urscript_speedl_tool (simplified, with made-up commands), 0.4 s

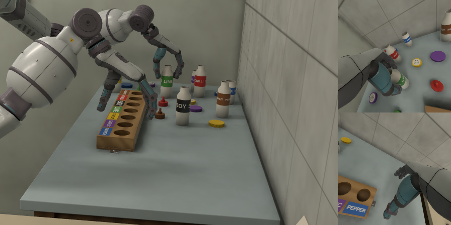R -93 410 1357, 0 100 0, 98 0 -20, 119, tips 21 -14 152, 34 130 154, 9 130 155. L 22 456 2034, 0 100 0, -90 0 -43, 57, tips 22 -19 153, 33 -96 154, 9 -97 154. Base. Camera 554, 2 29 96, 100 -7 0

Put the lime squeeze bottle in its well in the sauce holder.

right: speedl(in_tool([0.000, 0.000, 0.000, 0.00, 0.00, 0.00]), a=5)
right: rq_move(0)
right: set_thumb([0.000, 0.000, 0.000])
right: set_index([0.000, 0.000, 0.000])
right: set_middle([0.000, 0.000, 0.000])
left: speedl(in_tool([0.000, 0.000, 0.000, 0.00, 0.00, 0.00]), a=5)
left: rq_move(183)
left: set_thumb([0.000, -0.034, 0.000])
left: set_index([0.000, 0.031, 0.000])
left: set_middle([-0.001, 0.034, 0.000])
set_base([0.000, 0.000, 0.000])
